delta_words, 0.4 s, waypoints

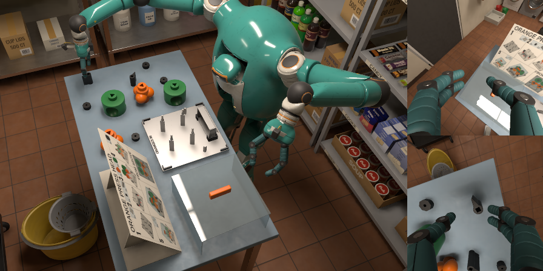R -483 1277 1343, -6 100 -2, -12 1 99, 58, tips 0 -45 146, 12 31 147, -12 31 147. L 203 997 654, -40 74 -55, -82 -1 58, 39, tips 0 29 146, 12 -27 147, -12 -27 147. Base. Camera 1376, 3 79 61, 100 -3 0

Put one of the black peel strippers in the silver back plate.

R left 4 down 6 away 2 tipaway 2 tipright 4 close 15t500513500i500496499m500496499 L right 0 tipaway 0 open 1t500500500i500500500m500500500 B500500500
